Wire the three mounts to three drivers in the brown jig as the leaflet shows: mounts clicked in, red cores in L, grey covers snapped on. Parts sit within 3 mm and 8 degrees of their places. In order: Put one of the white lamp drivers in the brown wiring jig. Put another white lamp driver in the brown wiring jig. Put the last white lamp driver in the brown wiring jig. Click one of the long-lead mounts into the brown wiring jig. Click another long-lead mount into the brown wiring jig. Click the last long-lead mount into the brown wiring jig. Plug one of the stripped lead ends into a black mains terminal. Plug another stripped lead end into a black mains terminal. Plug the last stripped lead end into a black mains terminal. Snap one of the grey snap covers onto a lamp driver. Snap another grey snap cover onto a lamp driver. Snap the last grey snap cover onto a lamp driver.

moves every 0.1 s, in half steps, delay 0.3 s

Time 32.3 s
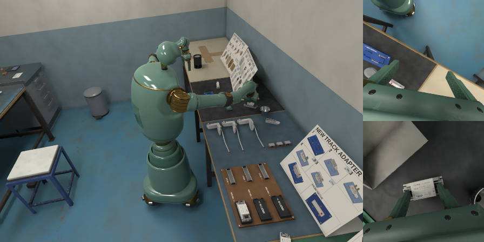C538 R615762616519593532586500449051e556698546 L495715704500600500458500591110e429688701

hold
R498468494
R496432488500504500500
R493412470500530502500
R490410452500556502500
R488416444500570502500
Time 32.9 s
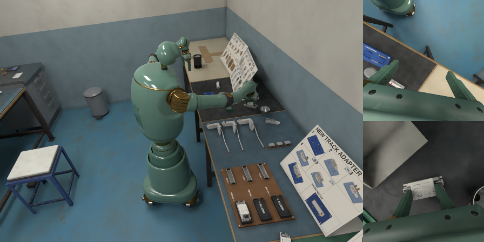C538 R615759615520593532586499449051e557698543 L495715704500600500458500591110e429688701

R488426442498574502500
R486436438498574502500e515442464
R484446433500576502500e513438466
R482456429500576504500e507442470
R480466425500576504500e505452476
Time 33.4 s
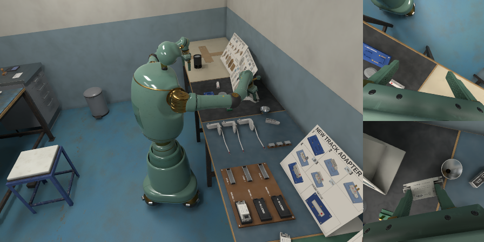C538 R613737603532593519551500414051e565688527 L495715704500600500458500591110e429688701

R478474425500576502500e501456472
R478484425500576502500e501466474
R478490425500576504500
R476496425500574504500e499480472
R476496425502574502500e499480470
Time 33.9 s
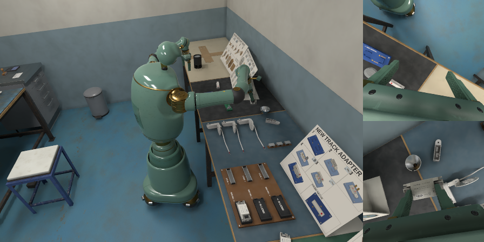C538 R608726584535593494482501402051e567674518 L495715704500600500458500591110e429688701

R474496427502576502500
R474498429502576502500
R476500429500576502500
R474500429500576502500e493492458
R472498429502576500500
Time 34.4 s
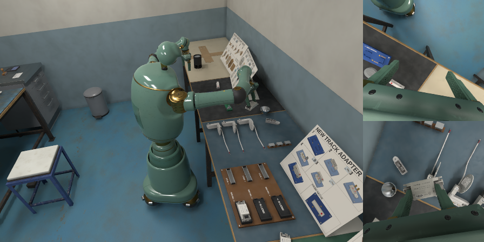C538 R602725564522594475422501438051e566669509 L495715704500600500458500591110e429688701

R472496429502576500500
R474498427502574502500
R474500427502574500500e480504433
R472500427502576500500e476506431
R470498425502576500500e472514429
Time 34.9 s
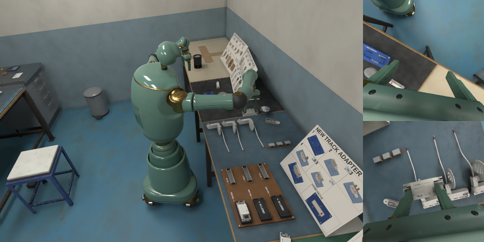C538 R595725544500595468400501505051e565670496 L495715704500600500458500591110e429688701

R472498425502572500500
R476498429502564500500
R478500433502556500500
R480500443500544500500
R483498455500532500500
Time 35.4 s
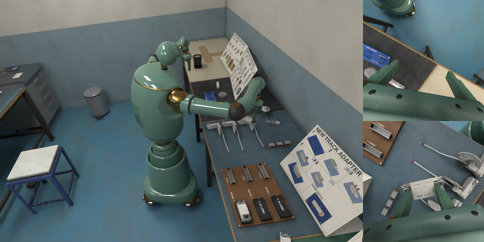C538 R588725524480596478428501569051e557673477 L495715704500600500458500591110e429688701

R489498470500520500500
R495498482500510500500
R498500492
hold
hold
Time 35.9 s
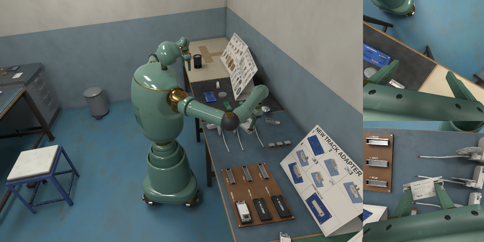C538 R583725510474596488459501591051e548676464 L495715704500600500458500591110e429688701

hold
B500497498
B497489492
R500500496 B494478484
B492468477
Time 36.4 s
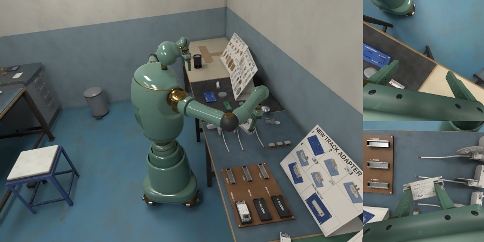C538 R583725509474596488460501592051e548676463 L495715704500600500458500591110e429688701

B490461472
B489459470
B489460471
B490465475
B493473481
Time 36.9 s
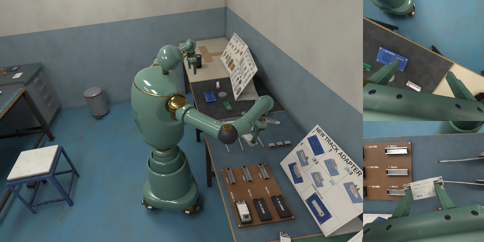C538 R581725481473596490468501595051e543676442 L509715682500600500466500594110e441688688

B496484489
B499492495
B499488492
B498477484
B497466477
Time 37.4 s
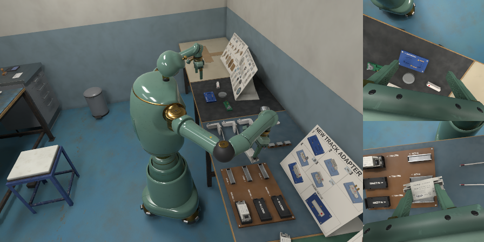C538 R577725457472596493475500597051e535676417 L520715662500600500473500596110e453688671

B496459472
B495457470
B495459472
B496464476
B498474482
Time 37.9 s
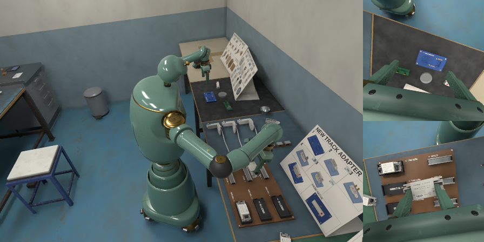C538 R574725430472596495483500598051e530676397 L533715640500600500480500598110e466688655

B499487491
hold
hold
hold
hold
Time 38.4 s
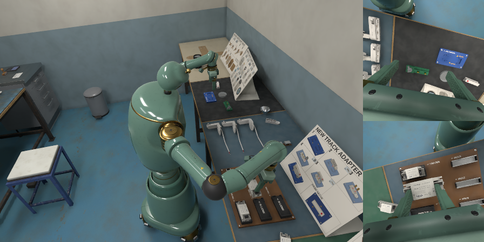C538 R569725408471596497489500599051e521676375 L542715620500600500487500599110e478688638

hold
hold
hold
hold
R517528485
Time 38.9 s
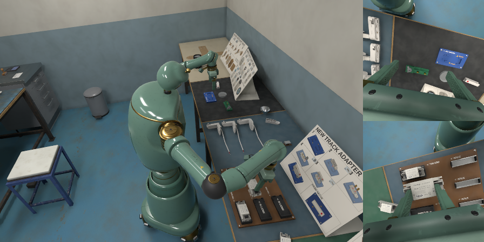C538 R569725408471596496489501599051e521676375 L542715620500600500487500599110e478688637

R536556472
R546574465
R546578463500500500500
R534572472
R521558484
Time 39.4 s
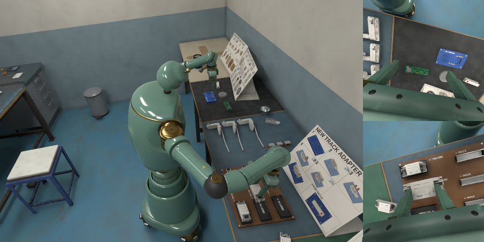C538 R574733404471596496489500599051e523678376 L542715620500600500487500599110e478688638

R508538492
R501520498
R500508500
hold
hold
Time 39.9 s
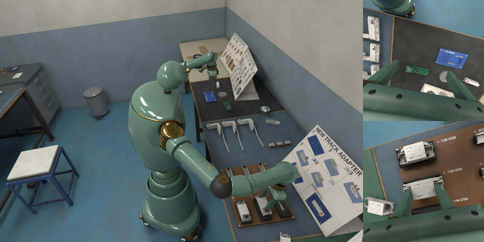C538 R581749399471595496489500599051e528685380 L542715620500600500487500599110e478688638

hold
hold
hold
R498498499
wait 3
R500508500502498499500
R501516502502498501500
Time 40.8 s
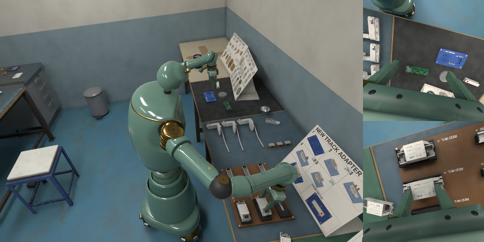C538 R580750399471596496489500599051e528685380 L542715620500600500487500599110e478688638

R501516502
R500510500
R501504496
R500502492
R498504494
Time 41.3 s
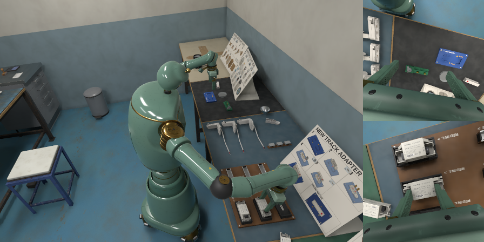C538 R581753399470595497488499599051e529687381 L542715620500600500487500599110e478688638

R498506499
R496504499
R494502500499500502500
R496504501499500511500
R502508501498498515500
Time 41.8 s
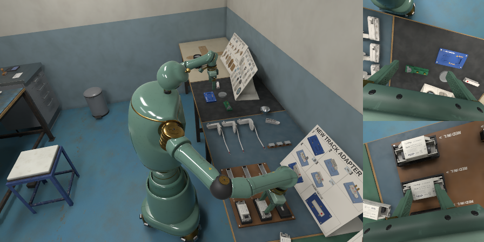C538 R581755398470595497488499599051e529687381 L542715620500600500487500599110e478688638

R502508501499498511500
R500502500499500504500
hold
hold
R500500500502500499513
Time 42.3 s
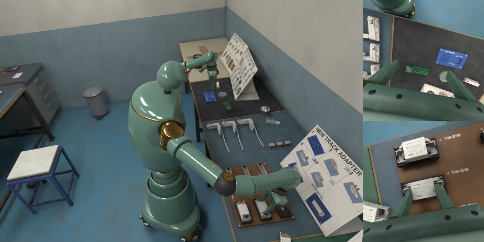C538 R581756398462592496488500599051e533688385 L542715621500600500487500599110e478688638

hold
hold
hold
R498494501500500500504
R499462496
R503428487499496498500
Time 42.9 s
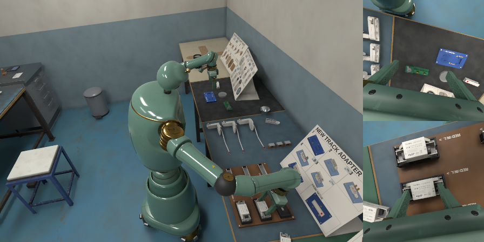C538 R581756398462592496488499599064e533688385 L542715620500600500487500599110e478688638

R511414458501470489500
R520420428505442482500
R526448412509430479500
R530478407513426478500
R532502406515424479500
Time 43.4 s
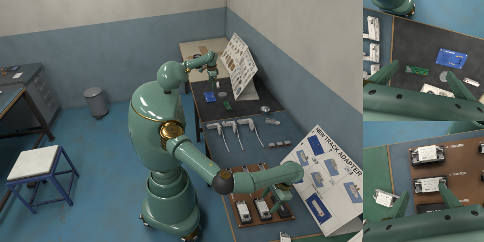C538 R583741392469595492472499596068e531681382 L542715621500600500487500599110e478688638

R530518411518424481500
R525538425518430483500
R520558438517440487500
R515564456510460491500
R509558473505480495500
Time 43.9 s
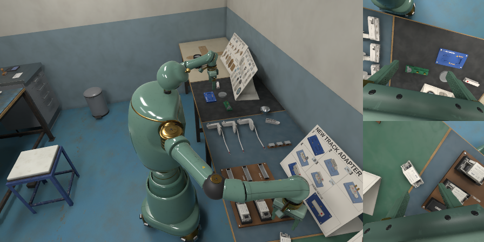C538 R591739367494600494416498554068e522678376 L542715620500600500487500599110e478688638

R505542486501492498500
R501526496
hold
hold
hold
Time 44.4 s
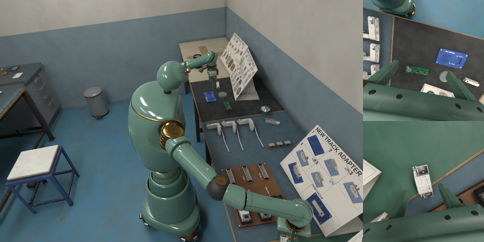C538 R594753358500600500404500530068e525684378 L542715620500600500487500599110e478688638

R498522501500500500490
R498542501
R501544502
R501534502
R498522501
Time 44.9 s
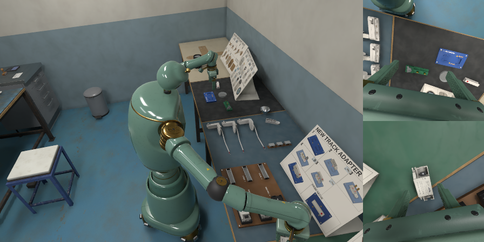C538 R593757358500600500405500530058e526686379 L542715620500600500487500599110e478688638

R498512501
hold
hold
R500498500500500500462
hold
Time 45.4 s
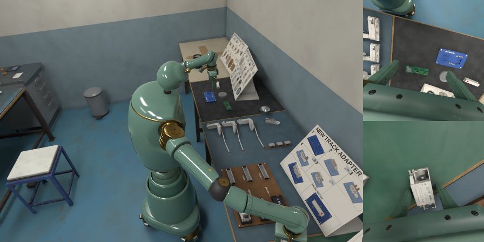C538 R593765358500600500405500530058e528690381 L542715620500600500487500599110e478688638

hold
hold
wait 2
R499464504
R501430510500496500500
R500430516500470500500
